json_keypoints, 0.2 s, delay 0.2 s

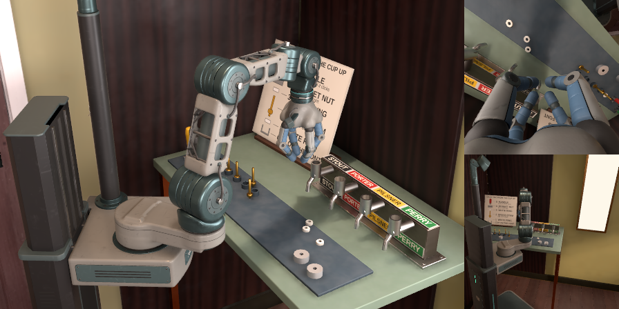R 456 224 186, 1 0 -100, -42 91 0, 23, tips 0 -20 157, 22 0 157, 0 22 157, -22 0 157. Base. Camera 382 -1356 1011, -6 88 -46, 100 6 -2
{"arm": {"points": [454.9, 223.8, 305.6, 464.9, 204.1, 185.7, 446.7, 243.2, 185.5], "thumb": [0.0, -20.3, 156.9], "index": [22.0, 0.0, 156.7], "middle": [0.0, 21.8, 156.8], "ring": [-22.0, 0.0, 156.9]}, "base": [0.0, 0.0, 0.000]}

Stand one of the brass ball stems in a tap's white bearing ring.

{"arm": {"points": [401.7, 275.6, 299.1, 404.9, 265.8, 179.1, 398.3, 284.7, 179.0], "thumb": [0.0, -10.9, 152.4], "index": [6.4, 0.0, 149.0], "middle": [0.0, 6.0, 149.1], "ring": [-6.2, 0.0, 149.3]}}
